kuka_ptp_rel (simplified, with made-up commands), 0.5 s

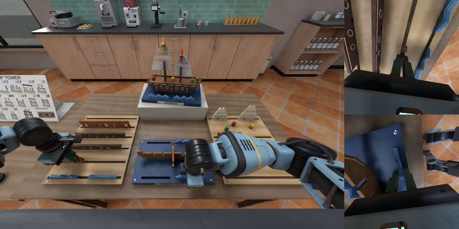R joints 81 28 -86 125 -120 96 5, 320 -72 21, 1 1 -100, -100 0 -1, 19. L joints 103 80 -102 114 79 -71 -54, 388 430 36, 0 1 -100, -100 0 0, 7. Torso joints 436. Base. Head 0 47. Camera 177 0 547, 68 0 -73, 0 -100 0

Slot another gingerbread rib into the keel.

R: PTP_REL {A1 5.44, A2 0.36, A3 4.25, A4 3.56, A5 8.19, A6 3.91, A7 2.18}
L: PTP_REL {A1 2.10, A2 0.71, A3 2.41, A4 2.40, A5 1.77, A6 -4.11, A7 2.21}
L: GRIP(0.1)
